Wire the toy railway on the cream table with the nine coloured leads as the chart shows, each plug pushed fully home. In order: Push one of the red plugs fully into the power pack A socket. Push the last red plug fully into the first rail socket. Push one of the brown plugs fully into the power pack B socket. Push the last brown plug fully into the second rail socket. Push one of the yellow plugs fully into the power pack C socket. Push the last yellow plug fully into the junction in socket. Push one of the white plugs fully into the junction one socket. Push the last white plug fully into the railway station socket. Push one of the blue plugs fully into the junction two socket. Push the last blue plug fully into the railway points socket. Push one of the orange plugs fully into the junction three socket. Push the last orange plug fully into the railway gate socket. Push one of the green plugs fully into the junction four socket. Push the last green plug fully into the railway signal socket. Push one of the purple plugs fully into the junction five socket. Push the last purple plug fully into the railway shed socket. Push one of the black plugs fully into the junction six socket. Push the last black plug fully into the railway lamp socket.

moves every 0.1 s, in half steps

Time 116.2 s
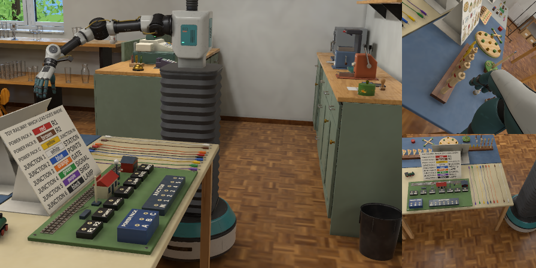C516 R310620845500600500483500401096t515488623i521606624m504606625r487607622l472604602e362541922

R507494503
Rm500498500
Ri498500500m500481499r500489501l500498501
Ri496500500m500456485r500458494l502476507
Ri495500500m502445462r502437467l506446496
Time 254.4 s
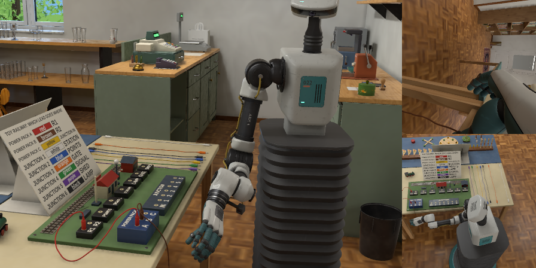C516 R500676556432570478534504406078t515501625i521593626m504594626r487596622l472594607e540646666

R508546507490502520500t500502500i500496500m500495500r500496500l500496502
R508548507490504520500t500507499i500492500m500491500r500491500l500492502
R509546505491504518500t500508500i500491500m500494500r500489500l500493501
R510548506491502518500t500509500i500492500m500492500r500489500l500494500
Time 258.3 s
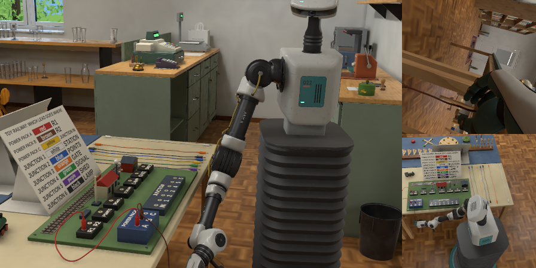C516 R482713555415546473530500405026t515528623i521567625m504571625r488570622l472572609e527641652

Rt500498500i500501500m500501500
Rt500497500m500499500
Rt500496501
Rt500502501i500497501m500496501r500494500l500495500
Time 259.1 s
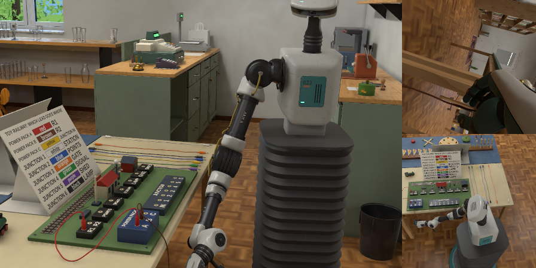C516 R482713555415546473530500405019t515530624i521563626m504564625r488562622l472565609e527641653

Rt500504500i500494500m500495500r500494500l500495500
Rt500504500i500494500m500494500r500494499l500495500
Rt499505500i500494500m500494500r500494499l500495500
Rt499505500i500494500m500494500r500494500l500495500
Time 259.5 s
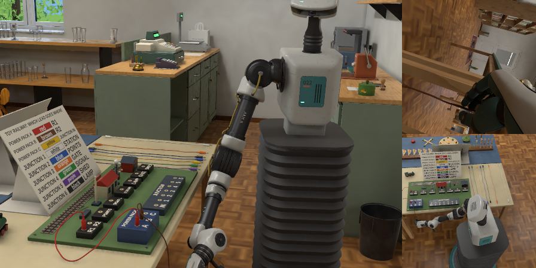C516 R482713555415546473530500405008t516534624i521557626m504557626r488556622l472560609e527641653

Rt500505500i500495500m500494500l500495500
Rt500505500i500494499m500494500r500496500l500495500
Rt500506499i500494498m500494499r500495500l500495500
Rt500507499l500495500
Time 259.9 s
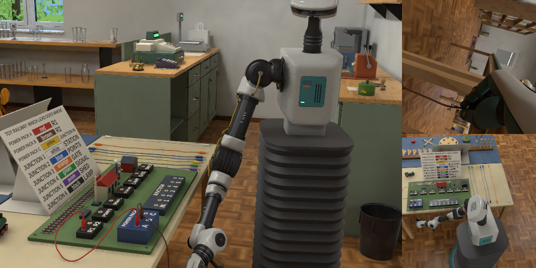C516 R482713555415546473530500405000t515539625i521552626m504550626r488550622l472553609e527641653

Ri500497499m500499499r500498500
Rt500508497i500494498m500499499
Rt501513495i499491496m500497498
Rt501516494i499489496m501496498
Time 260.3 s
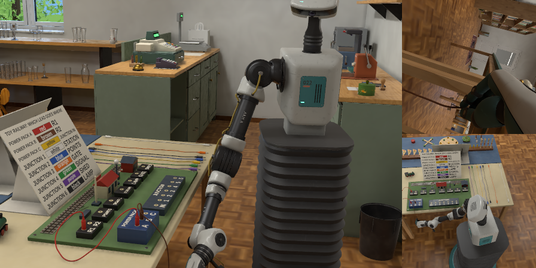C516 R482713555415546473530500405000t515541625i522551626m504548625r487547622l472549609e527641653

hold
hold
R506484502
R510472502
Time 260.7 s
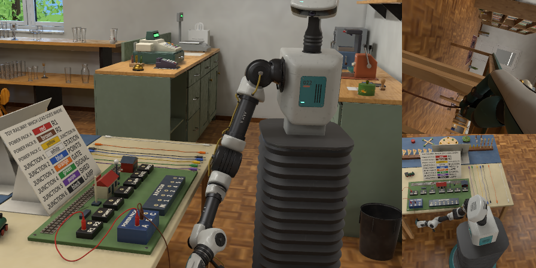C516 R482712555415546473530500405000t516543624i522551626m505546624r487547622l472549609e527641653

R517460500
R521454502m500498499
R521450502
R520450503
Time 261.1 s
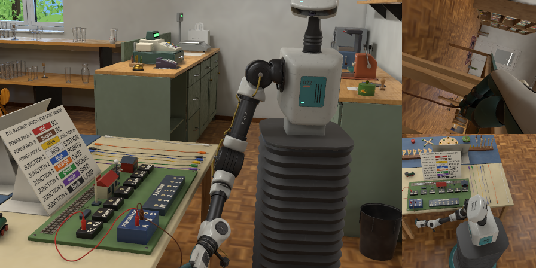C516 R486704556416546473530500405000t516543624i522551626m505546624r487547622l472549609e530643660

R520444503502498501500
R522436504
R524426505501496498500
R526418506501494496500
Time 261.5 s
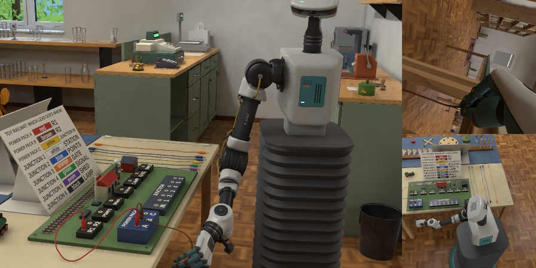C516 R490692556417547472532500405000t516543624i522551626m505546624r487547622l472549609e535645666

R528412506503494497500
R529408507503494497500
R529404509504492495500
R527402508504490495500
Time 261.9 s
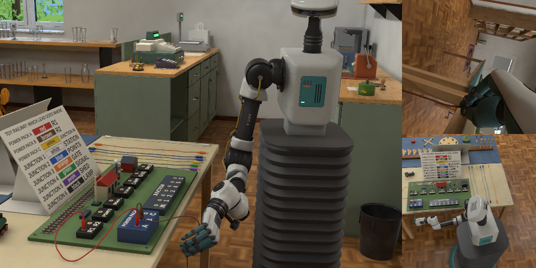C516 R496675557420551469537500407000t516543624i522551626m505545624r487547622l472549609e539646672

R525404507505490493500
R523406507505490493500
R521408506505490493500
R519410505505490493500
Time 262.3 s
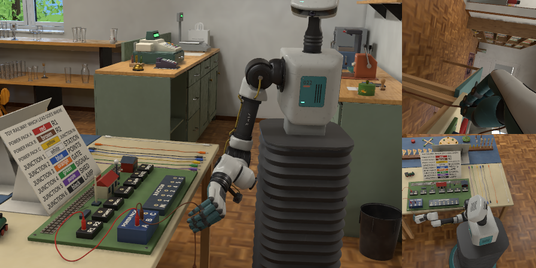C516 R500659559425555465543501410000t516543624i522551626m505545624r487547622l472549609e537646672

R517412506505490493500i498489496
R515412506503490493500
R514414503503490493500
R514416503503492493500
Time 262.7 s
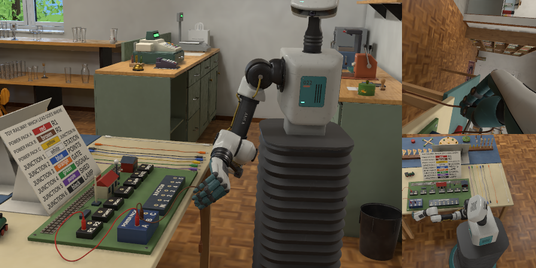C516 R504639559431561460551501414000t516543624i522551626m505545624r487547622l472549609e529644668

R512422502505492493500
R512428502505494493500
R510442502502494494500
R508452501501496496500
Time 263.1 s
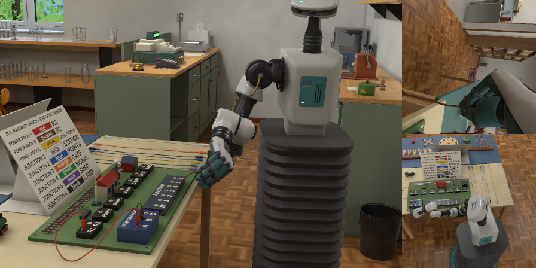C516 R506626560436565458555501416000t516543624i522551626m505545624r487547622l472549609e522640660

R506460500501496498500
R506460500501498498500
R506462500501498498500
R506464500501498496500
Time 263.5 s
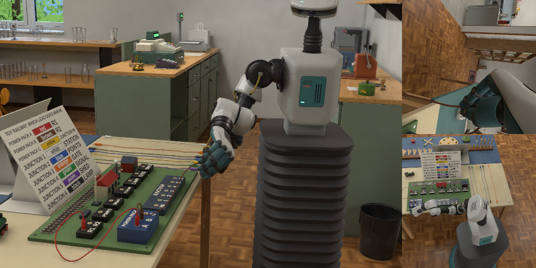C516 R507618560438566458557501418000t516543624i522551626m505545624r487547622l472549609e518637656

R504472500
R504480500501498498500
R504488500500498500500
R504492501
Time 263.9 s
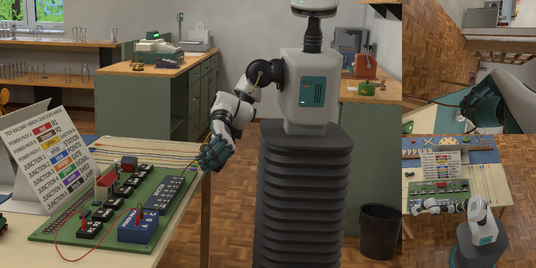C516 R507615559439567457558500418000t516543624i522551626m505545624r487547622l472549609e515635653

hold
hold
hold
hold
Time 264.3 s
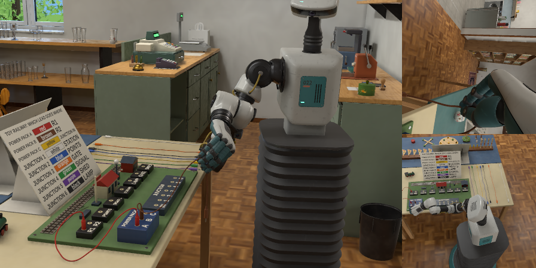C516 R507614560439567457558500419000t516543624i522551626m505545624r487547622l472549609e515635653

B498499499
B492497497
B481492492
Rm500499500 B470488488
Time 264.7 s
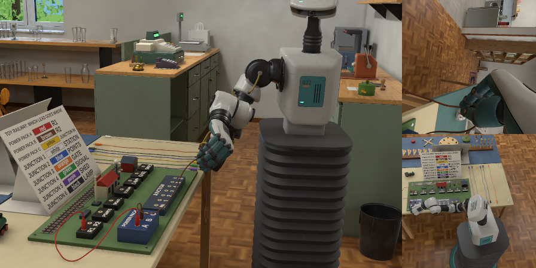C516 R505615563439567458557501418000t516543624i522551626m505545624r487547622l472549609e513635658

B461484484
B454482481
Rt500514495 B449480479
Rm500499500 B447479478
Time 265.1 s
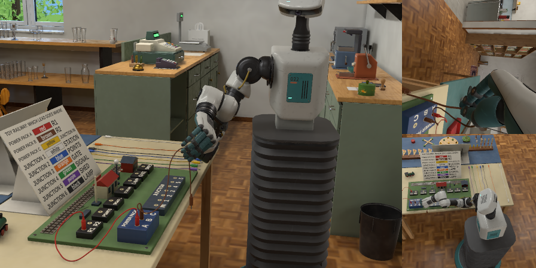C516 R493614587437567461553500415000t516543624i522551626m505544624r487547622l472549609e506635681

B447479478
B450480479
Rt500515494m500499499 B454482481
B462485484
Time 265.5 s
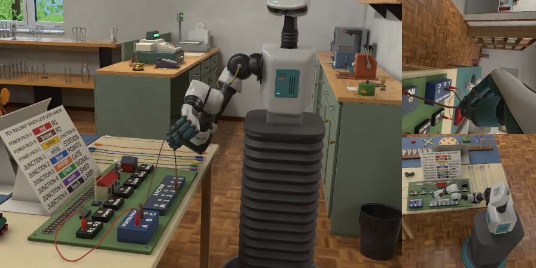C516 R482614612435567464548500412000t516543624i522551626m505544624r487547622l472549609e500635706

B471488488
B482493492
hold
hold
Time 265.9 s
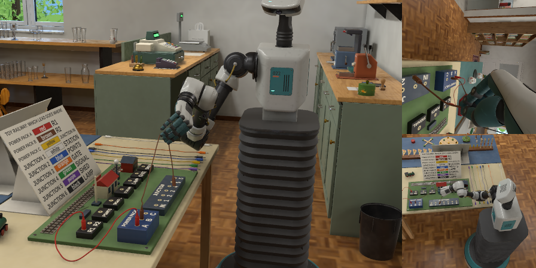C516 R476614627434567466546500411000t516543624i522551626m504544623r487550623l472549609e498636717

hold
hold
hold
hold
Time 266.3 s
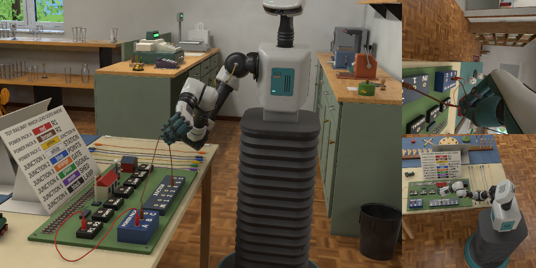C516 R476614625434567466546500411000t516543624i522551626m504544623r487548622l472549609e498635717

hold
hold
hold
hold
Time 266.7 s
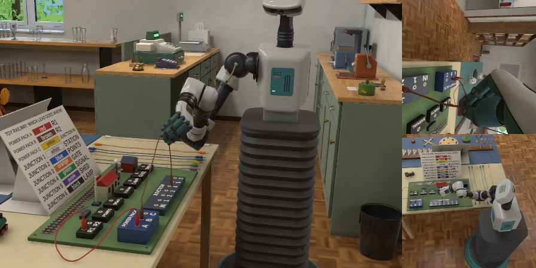C516 R476614626434567466546500411000t516543624i522551626m504544623r487548622l472549609e498635717

hold
hold
hold
hold
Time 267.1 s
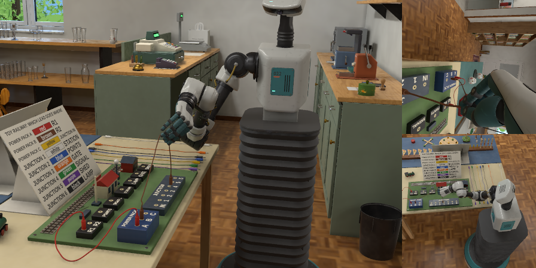C516 R476614626434567466546500411000t516543624i522551626m504544623r487548622l472549609e498635717

hold
hold
hold
hold
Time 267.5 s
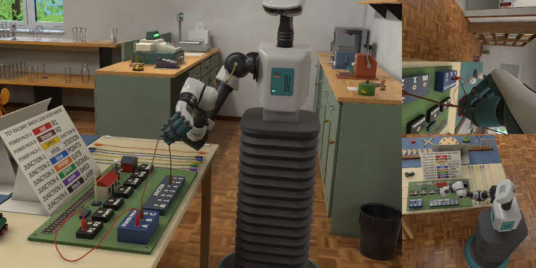C516 R476614626434567466546500411000t516543624i522551626m504544623r487548622l472549609e498635717

hold
hold
R495508492502500494500
R484520481506498490500
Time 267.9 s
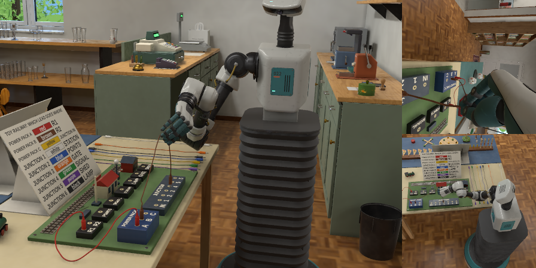C516 R476615625435568467546500411000t516543624i522551626m504544624r487548622l472549609e497635717

R473524470508498484500
R469522464510498480500
R463518456511498476500
R459518452514496475500
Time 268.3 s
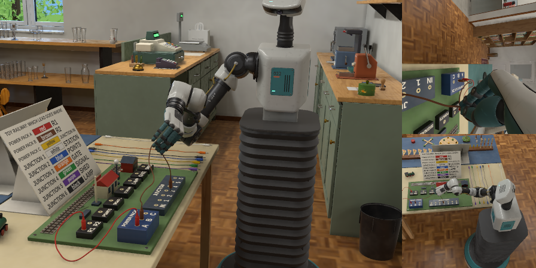C516 R470621618445578471547501412000t516543624i522551626m504544623r487547622l472549609e489629714

R459522452514496475500
R460528454514496475500
R462534455514496475500
R463536458513496477500
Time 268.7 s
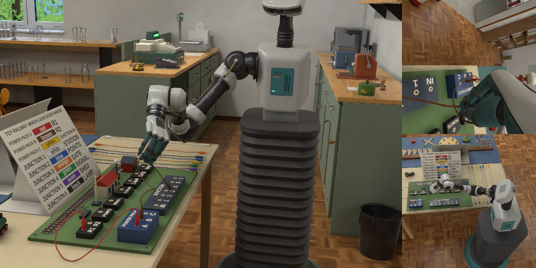C516 R461628608461590479550501413000t516543624i523551626m504544623r487547622l472549609e487623703

R466540461511498476500
R469542464511498478500
R475540471510498480500
R479538477511498483500
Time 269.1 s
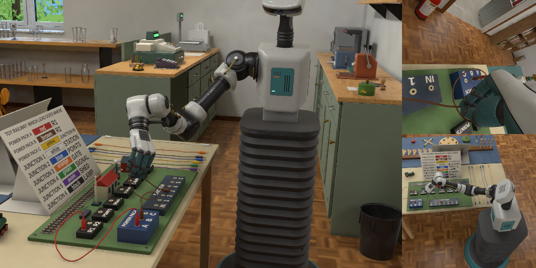C516 R455637601476596486551501414000t516543624i522551626m504544623r487547622l472549609e487617692

R482538480511498483500
R484538481509498482500
R487536484508498484500
R490530487508498486500
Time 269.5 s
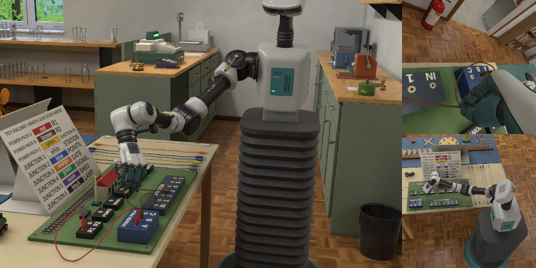C516 R452646597489599494553500415000t516543624i522551626m504544623r487547622l472549609e488609682

R496516494
hold
hold
hold
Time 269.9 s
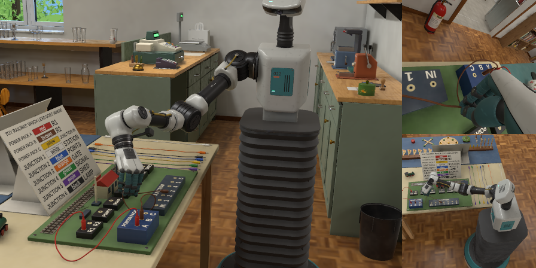C516 R451649596493600495553500415000t516543624i522551626m504544623r487547622l472549609e489606679

hold
hold
R503496503
hold
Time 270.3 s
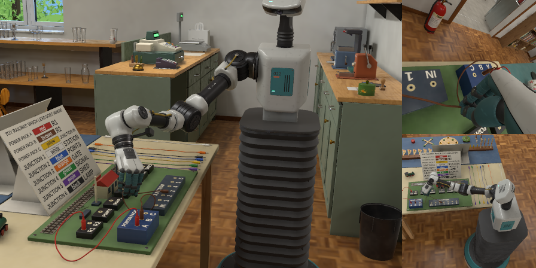C516 R451649596492600495553500415000t516543624i522551626m504544623r487547622l472549609e489606679

hold
R503494503
hold
hold
hold
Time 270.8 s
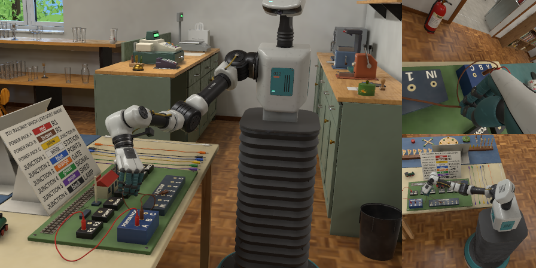C516 R451649596492600495553500415000t516543624i522551626m504544623r487547622l472549609e489607680

R504500501t501514495
R504506501t500507497i499496498m499506501r499506501l499505501
R504508501t499490500i499509501m499516503r499517502l497515502
R503508503t499482500i500520500m499524502r499525500l500525500
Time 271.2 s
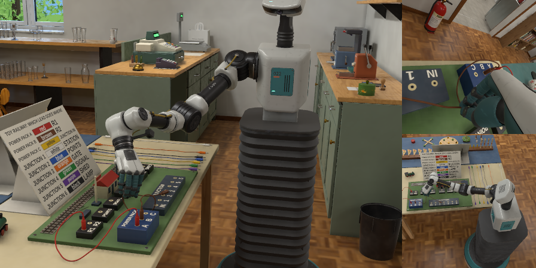C516 R451650596492600495553500415000t515541624i522551626m504550624r487554623l471555610e489607679

Rt500477500i500524500m500524502r500519499l501519499
Ri499517498m501514500r501510499
Rt500492500m501507500r501505499l501505499
R502494501
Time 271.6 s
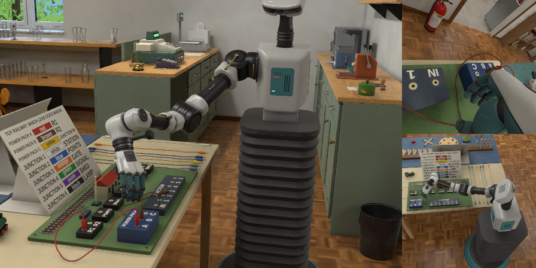C516 R451651596492600495553500415038t515520624i521573626m504572626r487572622l472574609e489607680

R502478501
R503458503
R504444506501500498500
R507442509504498495500
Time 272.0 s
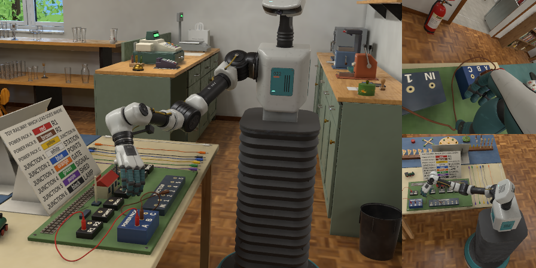C516 R451645597493600495553500415040t515519625i521574626m504574626r487575621l472576609e488606680

R511448515509496488500
R517458524514494482500
R521466529518494475500
R524468533520492471500
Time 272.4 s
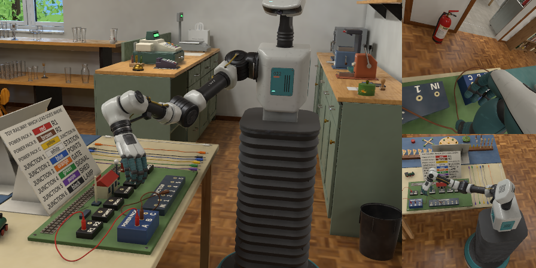C516 R454637601504600504556501417040t515519625i521574626m504574626r487575621l472576609e486600677

R525468535520492471500
R525468535520492471500
R526470533521492474500
R523472530518494475500
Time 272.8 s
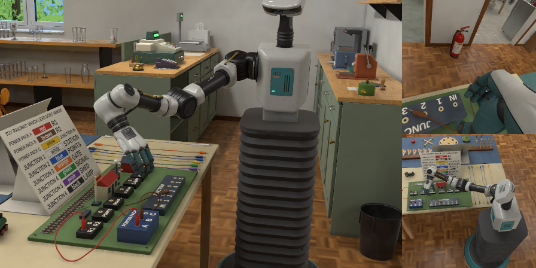C516 R459631608523595518561500421040t515519625i521574626m504574626r487575621l472576609e485592674

R520480525514494480500
R515484521509496487500
R512488513505498493500
hold
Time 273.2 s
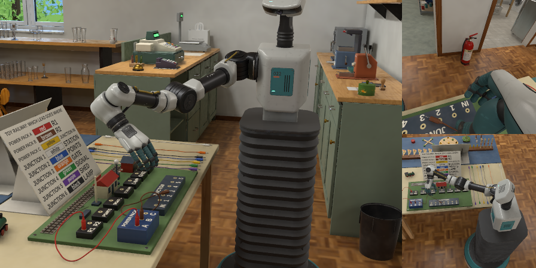C516 R462628611533591526563500423040t515519625i521574626m504574626r487575621l472576609e484587672

hold
hold
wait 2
R507496505
R506498507
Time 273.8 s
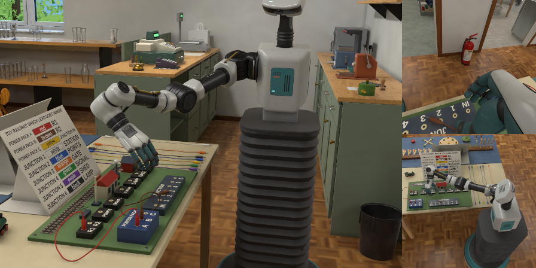C516 R462628611533591526563500422040t515519625i521574626m504574626r487575621l472576609e484587672

hold
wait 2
Rt500499500i500501500m500500499
Rt500493501i499509501m500491495r500494498l501499500
Rt500482501i497520501m501474477r501478487l503485496
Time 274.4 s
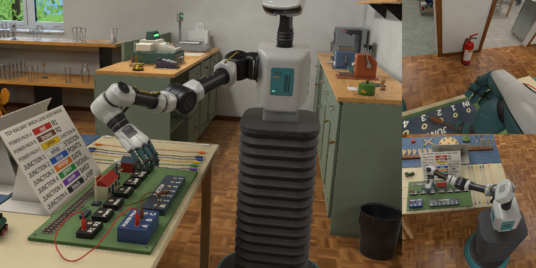C516 R462628612533591526563500422044t515515625i520580626m505568622r487571620l473575609e484588673

Rt500477500i495523500m501473462r502467467l506467481
Rt500477498i496520497m499483461r502474452l506466463
Rt500485497i496513496m500493476r501490463l506481459
Rr501499480l502495474
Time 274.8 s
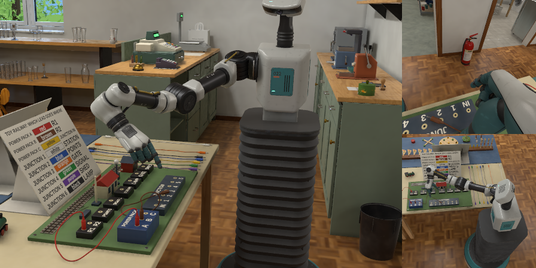C516 R462628612533591526563500422070t515489623i516604624m505544579r490540571l479538568e484588673

Ri499503499m501499494l500500489
Rr500500498
Rr500500498l500500498
Rl500500498
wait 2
